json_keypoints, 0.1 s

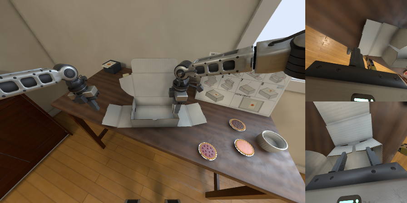R 480 -122 87, -2 0 -100, -100 -2 2, 59. L 465 294 90, -2 -18 -98, 3 -98 18, 0. Base. Head 0 46. Camera 118 0 495, 70 0 -72, 0 -100 0
{"right": {"points": [483.0, -122.3, 207.4, 519.6, -121.3, 86.5, 440.6, -122.8, 88.4]}, "left": {"points": [467.5, 315.4, 208.1, 465.7, 283.9, 91.9, 465.1, 303.6, 88.3]}, "base": [0.0, 0.0, 0.000], "head": [0.000, 0.799]}

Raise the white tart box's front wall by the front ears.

{"right": {"points": [484.7, -123.6, 198.7, 520.7, -122.6, 77.4, 440.9, -124.3, 80.0]}, "left": {"points": [475.3, 325.1, 162.0, 475.4, 288.5, 47.2, 474.9, 308.0, 42.8]}}
